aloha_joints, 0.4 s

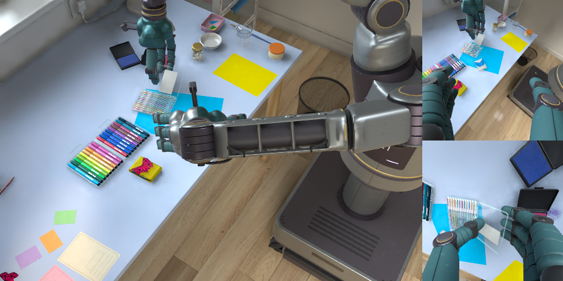R joints 46 39 -40 93 41 44 52, 275 -845 793, 14 7 -99, -90 -40 -15, 43, tips 0 -37 232, 37 35 234, 0 34 234, -37 35 235. L joints -20 83 43 47 -15 81 2, 537 -471 1000, -59 -40 -70, -64 76 10, 202, tips 0 119 232, 37 -117 235, 0 -117 234, -37 -116 235. Torso joints 74. Camera 1216 7 2005, -51 -33 -79, -56 83 1
[-0.350, 1.455, 0.756, 0.815, -0.270, 1.418, 0.037, 1.00, 0.000, 0.119, 0.232, 0.037, -0.117, 0.235, 0.000, -0.117, 0.234, -0.037, -0.116, 0.235, 0.807, 0.673, -0.694, 1.615, 0.714, 0.773, 0.904, 0.21, 0.000, -0.037, 0.232, 0.037, 0.035, 0.234, 0.000, 0.034, 0.234, -0.037, 0.035, 0.235, 0.074]

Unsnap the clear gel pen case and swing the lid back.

[-0.351, 1.457, 0.755, 0.811, -0.271, 1.421, 0.036, 1.00, 0.000, 0.120, 0.232, 0.037, -0.117, 0.234, 0.000, -0.117, 0.234, -0.037, -0.117, 0.235, 0.834, 0.681, -0.693, 1.607, 0.715, 0.770, 0.882, 0.22, 0.000, -0.037, 0.232, 0.037, 0.035, 0.234, 0.000, 0.034, 0.235, -0.037, 0.035, 0.235, 0.074]
